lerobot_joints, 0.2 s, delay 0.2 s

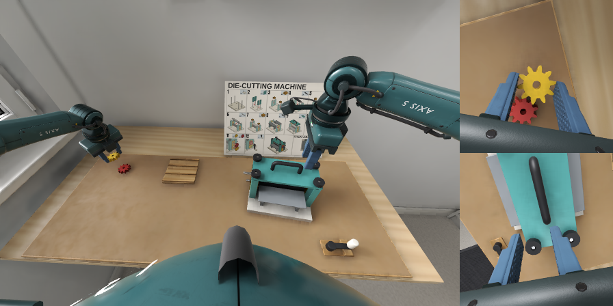R joints 87 48 -80 110 -89 98 161, 426 -193 210, -1 0 -100, 99 -16 -1, 34. L joints 85 56 -105 68 -101 63 -101, 560 476 63, 19 21 -96, 86 -50 6, 43. Torso joints 459. Base. Camera 110 3 540, 71 2 -71, 3 -100 0
{"right_j1.pos": 87.3, "right_j2.pos": 48.0, "right_j3.pos": -80.5, "right_j4.pos": 110.4, "right_j5.pos": -88.6, "right_j6.pos": 97.9, "right_j7.pos": 161.5, "right_grip.pos": 31, "left_j1.pos": 84.6, "left_j2.pos": 55.6, "left_j3.pos": -105.3, "left_j4.pos": 68.4, "left_j5.pos": -101.4, "left_j6.pos": 63.0, "left_j7.pos": -100.9, "left_grip.pos": 39, "t1.pos": 459.2, "forward.pos": 0.0, "left.pos": 0.0, "turn_left.pos": 0.0}

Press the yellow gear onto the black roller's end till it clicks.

{"right_j1.pos": 83.4, "right_j2.pos": 40.8, "right_j3.pos": -83.5, "right_j4.pos": 105.1, "right_j5.pos": -94.3, "right_j6.pos": 93.4, "right_j7.pos": 162.0, "right_grip.pos": 31, "left_j1.pos": 84.6, "left_j2.pos": 56.8, "left_j3.pos": -102.3, "left_j4.pos": 78.3, "left_j5.pos": -87.6, "left_j6.pos": 63.1, "left_j7.pos": -96.2, "left_grip.pos": 30, "t1.pos": 459.3, "forward.pos": 0.0, "left.pos": 0.0, "turn_left.pos": 0.0}
